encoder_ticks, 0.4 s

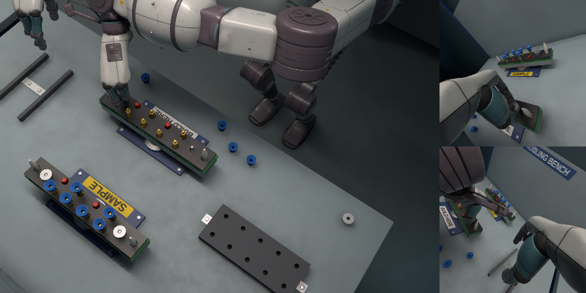R joints 115 63 -48 100 87 -85 4, 759 -358 209, 0 0 -100, 86 51 0, 48, tips 21 12 153, 22 106 155, 8 54 93. L joints 148 4 -102 89 82 -104 127, 750 -141 115, 1 2 -100, -68 -73 -2, 9, tips 23 -38 153, 24 -79 155, 9 -55 78. Torso joints 268. Base. Camera 1088 428 1058, -36 -27 -89, -63 78 2
3353,2759,1506,3187,3039,1078,2093,48,21,12,153,22,106,155,8,54,93,3736,2097,885,3065,2978,862,3488,9,23,-38,153,24,-79,155,9,-55,78,268,0,0,2048

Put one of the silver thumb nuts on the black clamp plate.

3353,2759,1506,3187,3040,1078,2093,26,21,27,153,22,88,155,8,54,93,3732,2094,884,3064,2976,864,3490,0,24,-53,149,26,-64,150,9,-55,78,268,0,0,2048
